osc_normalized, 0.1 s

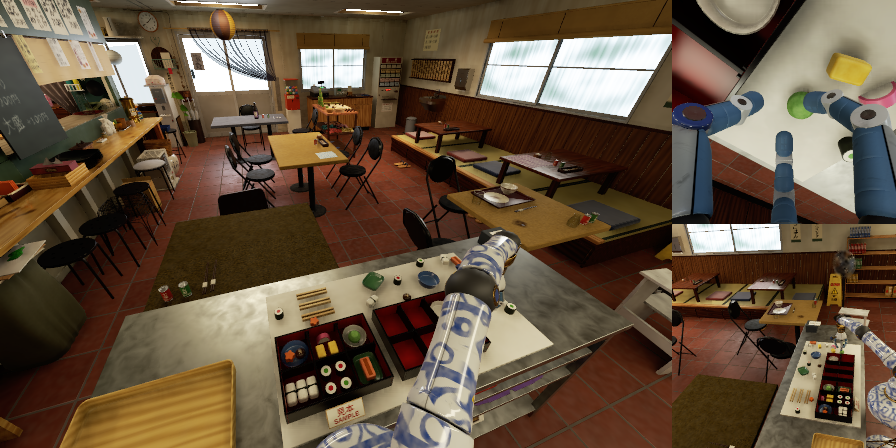R 414 -526 893, -3 3 -100, 15 -99 -3, 41, tips 0 -29 147, 25 14 147, -24 14 146. Base. Camera 24 122 1599, 79 -27 -55, -32 -95 0

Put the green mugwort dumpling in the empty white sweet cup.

[-0.011, -0.041, -0.049, -0.006, -0.008, -0.067, 0.36, 0.000, 0.000, 0.000, 0.000, 0.000, 0.000, 0.000, 0.000, 0.000, 0.000, 0.000, 0.000]
